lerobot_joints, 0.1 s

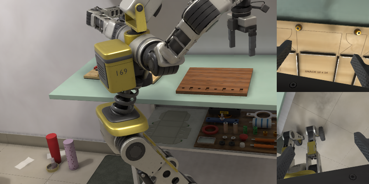R joints -7 131 30 113 -45 90 -143, 330 -280 326, 0 0 -100, 0 -100 0, 110. L joints 65 104 -76 67 99 -82 -3, 219 706 110, 0 1 -100, 56 -83 -1, 110. Torso joints 351. Base. Camera -445 -1434 811, 28 87 -41, 93 -35 -12
{"right_j1.pos": -6.8, "right_j2.pos": 130.7, "right_j3.pos": 30.0, "right_j4.pos": 113.4, "right_j5.pos": -45.3, "right_j6.pos": 89.7, "right_j7.pos": -143.1, "right_grip.pos": 100, "left_j1.pos": 64.5, "left_j2.pos": 104.2, "left_j3.pos": -76.0, "left_j4.pos": 66.9, "left_j5.pos": 99.5, "left_j6.pos": -82.2, "left_j7.pos": -2.9, "left_grip.pos": 100, "t1.pos": 351.0, "forward.pos": 0.0, "left.pos": 0.0, "turn_left.pos": 0.0}

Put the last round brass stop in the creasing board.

{"right_j1.pos": -6.8, "right_j2.pos": 130.7, "right_j3.pos": 30.0, "right_j4.pos": 113.4, "right_j5.pos": -45.3, "right_j6.pos": 89.7, "right_j7.pos": -143.1, "right_grip.pos": 100, "left_j1.pos": 64.3, "left_j2.pos": 106.3, "left_j3.pos": -74.0, "left_j4.pos": 75.2, "left_j5.pos": 99.0, "left_j6.pos": -83.3, "left_j7.pos": 3.6, "left_grip.pos": 100, "t1.pos": 351.1, "forward.pos": 0.0, "left.pos": 0.0, "turn_left.pos": 0.0}
